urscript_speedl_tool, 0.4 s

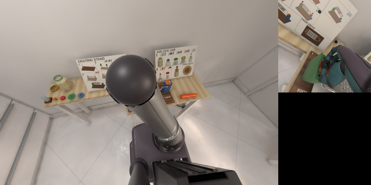R -85 641 429, 0 100 -1, -16 1 99, 10, tips 17 30 106, 17 67 107, 6 44 66, -10 40 59, -21 40 53. Base. Camera 778, 0 84 54, 100 0 0

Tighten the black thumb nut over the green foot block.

speedl(in_tool([0.001, -0.002, -0.003, 0.00, 0.00, 0.61]), a=5)
rq_move(255)
set_thumb([0.003, 0.022, -0.014])
set_index([0.005, -0.020, -0.012])
set_middle([0.000, 0.003, -0.004])
set_ring([-0.001, 0.002, -0.003])
set_little([-0.001, 0.002, -0.003])
set_base([0.000, 0.000, 0.000])
